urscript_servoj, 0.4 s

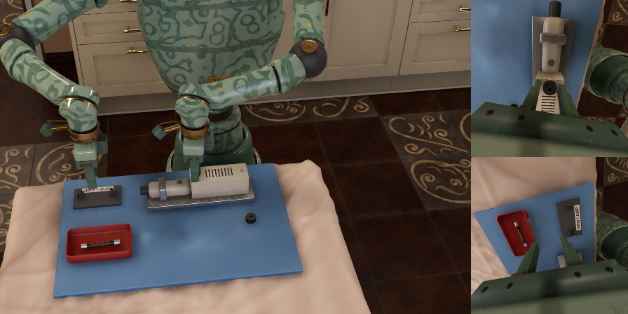R joints 65 60 -69 102 107 -105 -16, 456 -337 918, 0 -1 -100, -100 1 0, 42. L joints 76 -4 -95 76 102 -97 12, 412 -92 869, -1 -2 -100, -99 17 1, 33. Torso joints 355. Base. Camera 1635 -178 1949, -75 11 -65, 15 99 0
servoj([1.1338, 1.0471, -1.2054, 1.7875, 1.8625, -1.8404, -0.2775]) # right
rq_move(157) # right
servoj([1.3277, -0.0740, -1.6547, 1.3187, 1.7786, -1.7013, 0.2047]) # left
rq_move(177) # left
set_torso([0.355])
set_base([0.000, 0.000, 0.0000])

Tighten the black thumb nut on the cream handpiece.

rq_move(155) # right
servoj([1.3776, -0.0795, -1.7196, 1.3180, 1.8145, -1.6321, 1.1558]) # left
